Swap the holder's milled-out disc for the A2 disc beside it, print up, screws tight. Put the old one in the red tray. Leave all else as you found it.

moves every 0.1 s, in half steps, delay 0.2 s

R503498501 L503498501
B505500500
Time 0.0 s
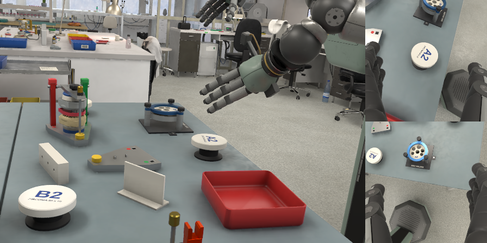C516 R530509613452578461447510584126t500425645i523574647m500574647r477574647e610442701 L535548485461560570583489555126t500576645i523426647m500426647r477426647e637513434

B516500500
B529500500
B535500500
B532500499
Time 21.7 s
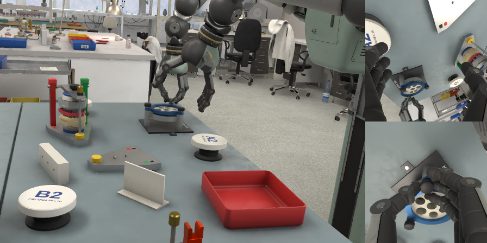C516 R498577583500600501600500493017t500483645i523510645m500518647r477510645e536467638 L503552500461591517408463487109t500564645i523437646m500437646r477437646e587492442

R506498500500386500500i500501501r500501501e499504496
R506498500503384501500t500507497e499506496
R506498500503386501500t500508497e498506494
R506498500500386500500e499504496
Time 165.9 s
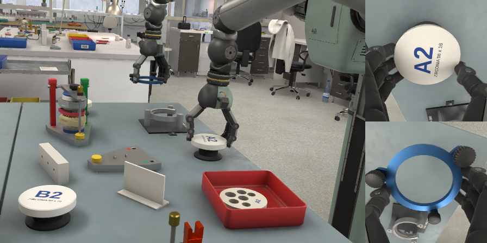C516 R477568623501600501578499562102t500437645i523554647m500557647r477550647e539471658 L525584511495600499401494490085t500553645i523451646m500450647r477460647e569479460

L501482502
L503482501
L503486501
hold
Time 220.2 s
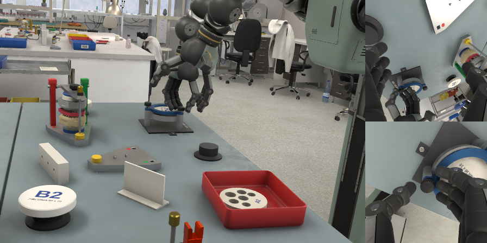C516 R507576557501600501408500540030t500475645i523522646m500523646r477522646e543457609 L502552499460590517408462486112t500566645i523436647m500436647r477436646e589472444

R503498503500474500500
R501498504
hold
hold
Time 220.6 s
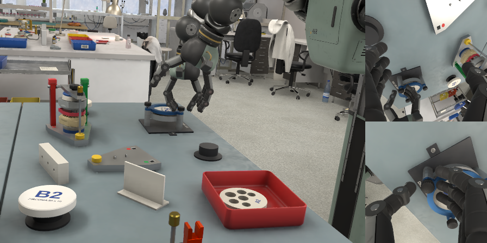C516 R507576556501600501401500511030t500475645i523522646m500523646r477522646e545455607 L502552499460590517408462486112t500566645i523436647m500436647r477436646e589472444

hold
R503500501500504500500t500503500i500497500m500497500r500497500
R501500504500506500500t500504500i500496500m500496500r500496500
R500500504500512500500t500504500i500496500m500496500r500496500
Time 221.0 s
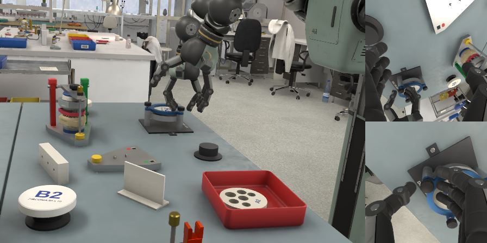C516 R507576556501600501401500512029t500476645i523522646m500523646r477522646e544455607 L502552499460590517408462486112t500566645i523436647m500436647r477436646e589472444

R500500504500522500500t500504500i500496500m500496500r500496500
R501500504498546501500t500504500i500496500m500496500r500496500e485522517
R503500501498570501500t500504500i500496500m500496500r500496500e474540532
R501500504500592500500t500499500i500501500m500501500r500501500e469554536
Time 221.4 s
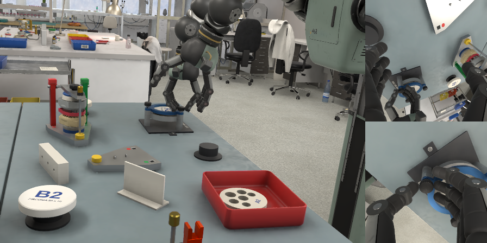C516 R507576557500600501405500531020t500480645i523517646m500518646r477517646e543457610 L502552499460590517408462486112t500566645i523436647m500436647r477436646e589472444

R502500506500608500500t500509497i500496499m500495499r500496499
R501498504500614500500t500518492i500492497m500490496r500492497
R501498502500614500500t500523489i500488495m500487495r500488495
R500498504500614500500t500520490i500492496r500492496
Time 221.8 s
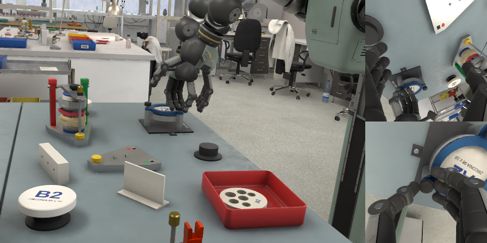C516 R507576557501600501453500588017t500483644i523513646m500518647r477513645e538466617 L502552499460590517408462486112t500566645i523436647m500436647r477436646e589472444

R500498506500616500500t500518492i500495498m500485495r500495498
R501498508500616500500t500515494i500499501r500499501
R501498508500616500500t500513494i500500501m500485495r500501501e494524502
R503498507500616500500t500512495i500502501m500486496r500502501
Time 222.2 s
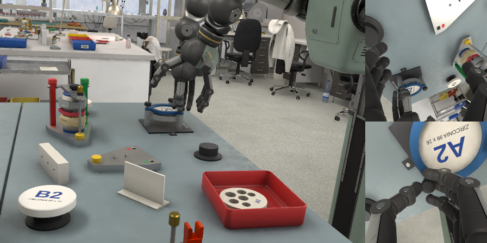C516 R507577556501600501536499593016t500486643i523505642m500519647r477505642e535474620 L502552499460590517408463486112t500566645i523436647m500436647r477436646e589472444

R504498505500618500500t500511496i500502501m500489497r500502501
R504498505500614500500t500510496i500503501r500503501e497518497
R504498505500616500500t500509497e500504494
R504498505500614500500t500508497i500502501m500490497r500502501e500500496
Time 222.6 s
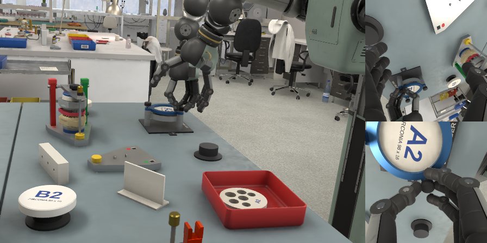C516 R507576557501600501595499532016t500485644i523507644m500519647r477507643e534478621 L502552499460590517408462486112t500566645i523436647m500436647r477436646e589472444

R505498502500616500500t500507497i500502501r500502501e500502496
R503500503500614500500m500491497e500502496
R503500501498614501500e499506498
R503498501498614501500e500500496
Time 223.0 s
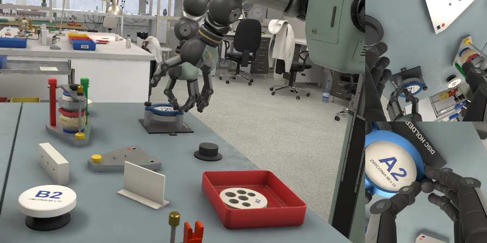C516 R507576557501600501586500448017t500484644i523509644m500518647r477509644e534478621 L502552499460590517408462486112t500566645i523436647m500436647r477436646e589472444

R503498501500616500500i500501500e500502496
R503498501500616500500e500506494
R502498499498616501500e500500496
R502498499498616501500e499506498
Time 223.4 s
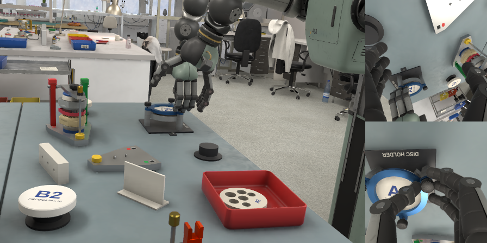C516 R507576557501600501517501401017t500484644i523510645m500518647r477510645e534478621 L502552499460590517408462486112t500566645i523436647m500436647r477436646e589472444

R500498500498614501500t500509497i500499500m500490497r500499500e500504494
R500498500500616500500t500510496i500498500e500502496
R500498500501616502500e500502496
R498500501499616503500
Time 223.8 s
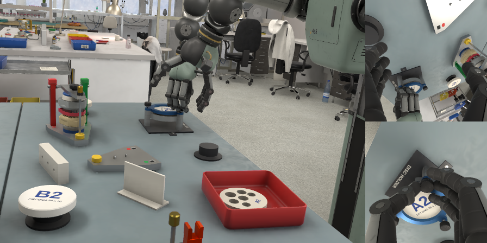C516 R507576557501600501436501423017t500484644i523509645m500518647r477509645e534478621 L502552499460590517408462486112t500566645i523436647m500436647r477436646e589472444

R499498503498606501500e497518503
R499498503498570501500t500509497i500501500m500491498
Rr500501500
Rt500508497m500492497
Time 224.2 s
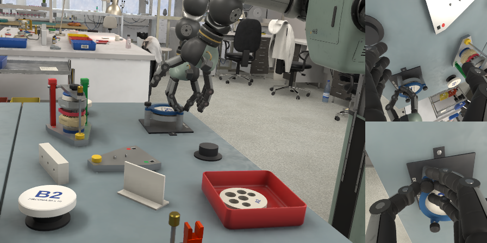C516 R507576557501600501401501485016t500484644i523508645m500518647r477509645e533481622 L502552499460590517408462486112t500566645i523436647m500436647r477436646e589472444

Rm500492497
Rt500506498m500494498
R499498503500498500500t500502499m500498499
R499498503500494500500t500499500m500501500
R501498502500486500500i500501500
R501498502500476500500m500501500r500501500
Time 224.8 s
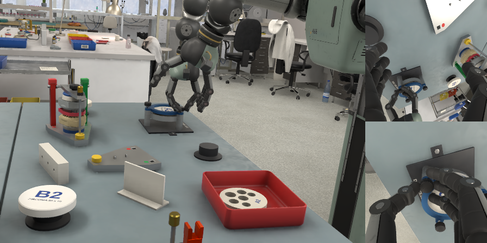C516 R507576557501600501401501486018t500482645i523509645m500518647r477510645e533481622 L502552499460590517408462486112t500566645i523436647m500436647r477436646e589472444

R503498501500454500500t500499500i500502500m500501500r500502500
R503498501500430500500t500497500i500504500m500503500r500504500
R501498502500406500500t500494500i500510501m500506500r500509501
R501498502500392500500t500493500i500510502m500504500r500510502e506474489
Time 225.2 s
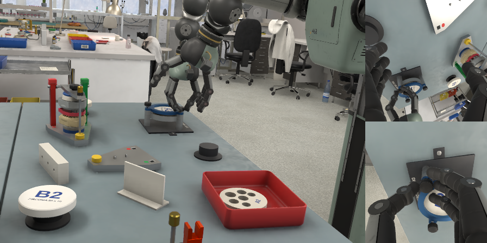C516 R507576556501600501408501460021t500481645i523510645m500519647r477511645e534479621 L502552499460590517408462486112t500566645i523436647m500436647r477436646e589472444

R503498503500386500500t500496500i500508502
R503496503500386500500t500499500i500505501r500505501e509468484
R503496501500386500500
R503498501500384500500r500502500
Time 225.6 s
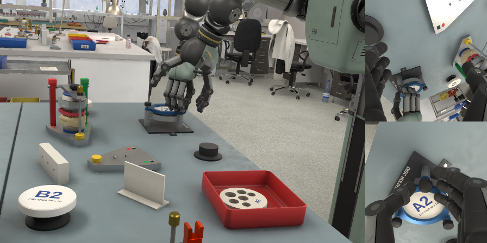C516 R507576557501600501475501403031t500475645i523521646m500523647r477521646e535473619 L502552499460590517408462486112t500566645i523436647m500436647r477436646e589472444

R503500501500386500500i500501500e514468480
R503498501498386501500
R503496501500384500500
R503496503500384500500
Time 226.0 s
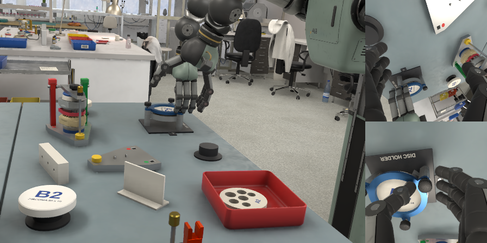C516 R507576556501600501549501413030t500475645i523522647m500523647r477522646e538465616 L502552499460590517408462486112t500566645i523436647m500436647r477436646e589472444

R503498501500386500500
R503498501500386500500e507492484
R503498503500386500500e502500495
R501498504498384501500e499504498
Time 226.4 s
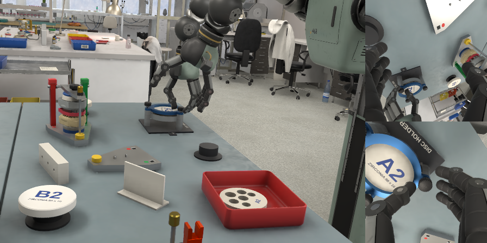C516 R507576556501600502598499481030t500475645i523522647m500523647r477523646e541461612 L502552499460590517408462486112t500566645i523436647m500436647r477436646e589472444

R501498504500384500500e497506499
R501498504500386500500e499504496
R503500501500384500500e500504496
R503500501499384503500e499504496
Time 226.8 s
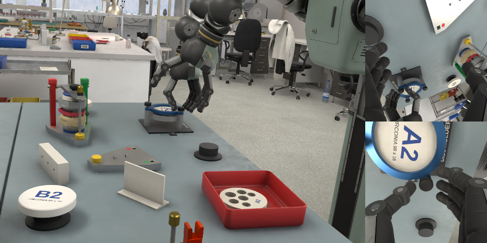C516 R507576557501600502578498562030t500475645i523522647m500523647r477523646e541460612 L502552499460590517408462486112t500566645i523436647m500436647r477436646e589472444

R503498501498386501500e499502498
R503498503500386500500e500502496
R501498504501384502500e499506496
R501498502500384500500e500502496
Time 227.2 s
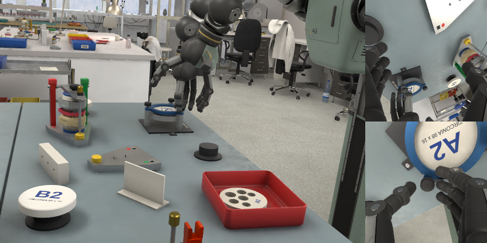C516 R507576557501600501503499600030t500475645i523522647m500523647r477523646e541460612 L502552499460590517408462486112t500566645i523436647m500436647r477436646e589472444

R503498501500386500500e502500493
R503498501500384500500
R503498503500382500500
R503496501498392501500
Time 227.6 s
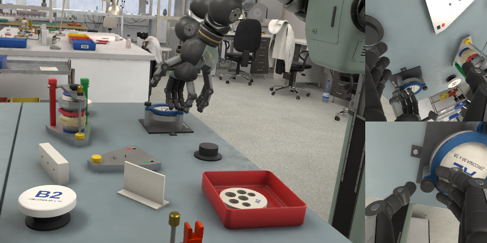C516 R507576556501600501425500567030t500475645i523522647m500523647r477523646e542459611 L502552499460590517408462486112t500566645i523436647m500436647r477436646e589472444

R503498501498432501500
R501498504
R501498504500496500500
hold
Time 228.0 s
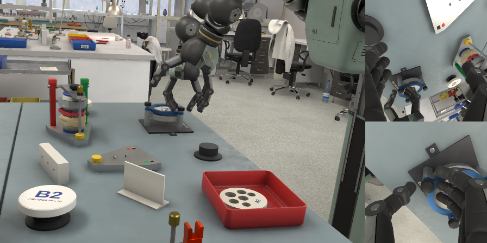C516 R507576556501600501400501510030t500475645i523522647m500523647r477523646e544455608 L502552499460590517408462486112t500566645i523436647m500436647r477436646e589472444

hold
R501498504500504500500t500502500i500498500m500497499r500499500
R501500504500506500500t500505500i500495500m500494499r500496500
R501500504500512500500m500494500
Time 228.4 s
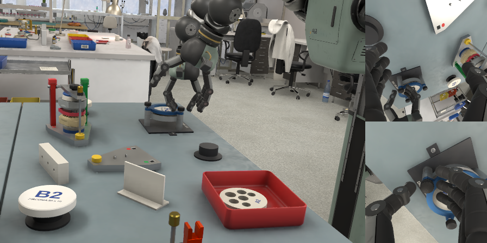C516 R507576557501600501400501509030t500475645i523522647m500523647r477523646e544455608 L502552499460590517408462486112t500566645i523436647m500436647r477436646e589472444

R501500504501522502500t500505500i500495500r500496500
R501500504501546502500t500505500i500495500m500495500r500495500e487520511
R503500501498570501500t500504500m500501500e475540529
R501500504498592501500t500504499i500498500m500497499r500499500e469554536
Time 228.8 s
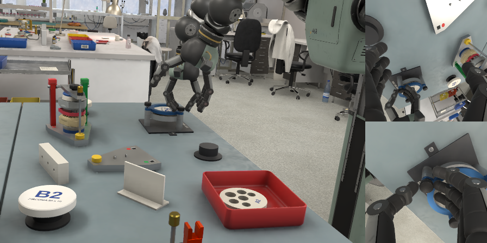C516 R507576557500600501403500523020t500480645i523517647m500518647r477519646e543457609 L502552499460590517408462486112t500566645i523436647m500436647r477436646e589472444

R500500506500608500500t500512495i500495498m500491497r500496498
R501500504500614500500t500519491i500491496m500486495r500492496
R501500502500616500500t500517492i500493497m500489496r500493497
R500498504500616500500t500516493i500495498m500488496
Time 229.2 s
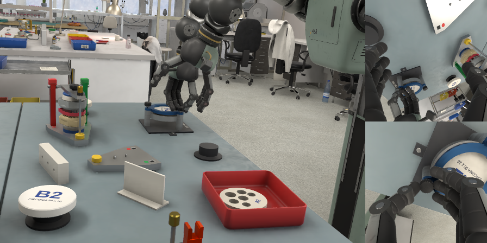C516 R507577557500600501451499587016t500484644i523511645m500517647r477513645e538466616 L502552499460590517408462486112t500566645i523436647m500436647r477436646e589472444

R500498506500616500500t500514494m500487496r500498500
R500498506500616500500t500513495i500499500r500500501
R502498506500614500500t500512496i500501501e494524507
R502498506498616501500t500511496m500488497
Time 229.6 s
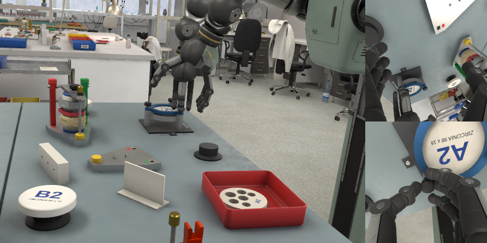C516 R507577556500600501525498597016t500485644i523507643m500518647r477509643e535474619 L502552499460590517408462486112t500566645i523436647m500436647r477436646e589472444

R504500505500614500500t500510496i500502501m500489497r500501501
R504500505500614500500t500509496m500491497r500502500e497520497
R503500503500616500500t500508497i500503501m500492498r500502501e500506494
R503500503498614501500t500506498r500502501e500504494
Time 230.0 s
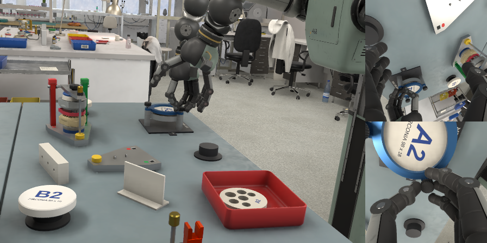C516 R507576557501600501590499543016t500484644i523508644m500518647r477510645e534478621 L502552499460590517408462486112t500566645i523436647m500436647r477436646e589472444

R503500503498614501500r500502501e500500496
R503500503500616500500e500502496
R503500501500614500500i500501500e500506494
R503500501498614501500t500505498e500500496
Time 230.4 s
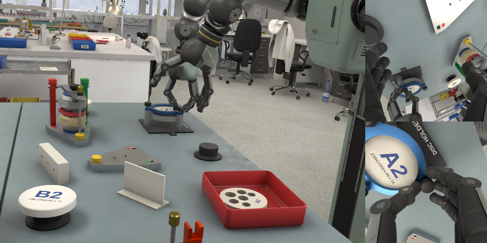C516 R507576557501600501591500459017t500484645i523510645m500518647r477512645e534478621 L502552499460590517408462486112t500566645i523436647m500436647r477436646e589472444

R503500501498616501500r500501500
R503500501500618500500e500506494
R501500502500614500500t500506498e501500491
R500498500499614503500t500507497m500491497r500499499e500500496
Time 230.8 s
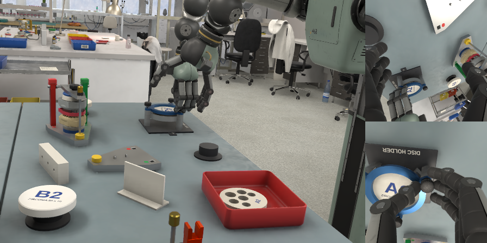C516 R507577557501600501527500404017t500484645i523511645m500518647r477513645e534479621 L502552499460590517408462486112t500566645i523436647m500436647r477436646e589472444

R501500502498616501500t500508497i500499500e500502500
R501500502498616501500t500509497e499506498
R501498502500616500500t500510496r500499500e500502496
R499500503500614500500m500491497e499508498
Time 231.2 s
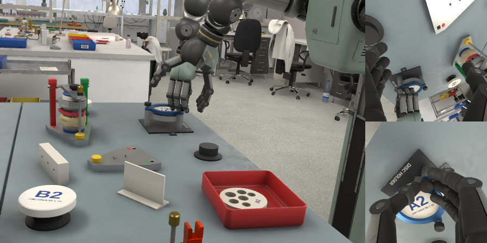C516 R507577557501600501444501417017t500483645i523511645m500517647r477512645e534479622 L502552499460590517408462486112t500566645i523436647m500436647r477436646e589472444

R499500503498608501500i500499500m500490497r500499500
R499498503498568501500
R499498503500526500500
hold
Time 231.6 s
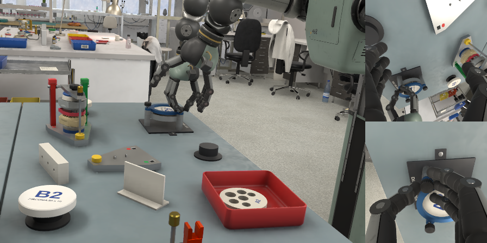C516 R507577557501600500402501482016t500484644i523510645m500517647r477511645e533482623 L502552499460590517408462486112t500566645i523436647m500436647r477436646e589472444

hold
R499498503501496502500t500507498m500493498
R499498503501492502500t500502499m500498499
R499498503500486500500t500499500m500501500
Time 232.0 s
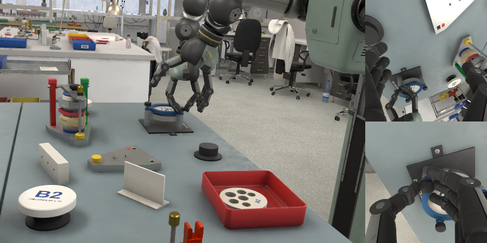C516 R507577557501600501401501487016t500483644i523509645m500517647r477511645e533482622 L502552499460590517408462486112t500566645i523436647m500436647r477436646e589472444

R501498502500478500500i500501500r500501500
R501498502500454500500i500502500m500501500r500502500e503484492
R503498501500428500500t500500499m500501500
R503496501498406501500t500497500i500504500m500503500r500504500
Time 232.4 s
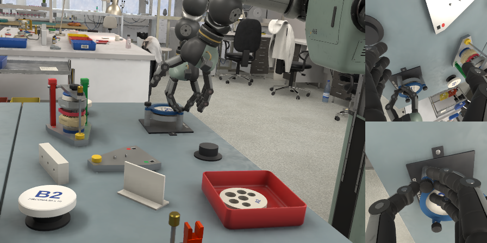C516 R507577557501600501404501474020t500481645i523510645m500518647r477511645e534480621 L502552499460590517408462486112t500566645i523436647m500436647r477436646e589472444

R503496501498394501500t500494500i500509501m500505500r500507501
R501496504500388500500t500493500i500510501m500504500r500508501e508470482
R501498504500386500500t500496500i500508501r500507501
R503498501500384500500t500499500i500505501r500504501
